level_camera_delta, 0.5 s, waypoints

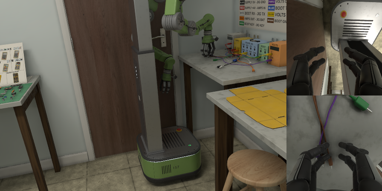R 448 434 1906, 0 100 -1, -79 0 -62, 22, tips 18 -19 147, 18 19 146, -18 19 146, -18 -20 147. L 95 705 1959, -24 97 -5, 19 0 -98, 50, tips 18 33 146, 18 -33 146, -18 -33 146, -18 33 146. Base. Camera 1305, -4 35 94, 99 10 0

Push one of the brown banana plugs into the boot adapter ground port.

R482491542477483479501t501500499i500500500m500500500r500500499 L500500501500500500501t500500500i500500501m500500501r500500501 B500500500
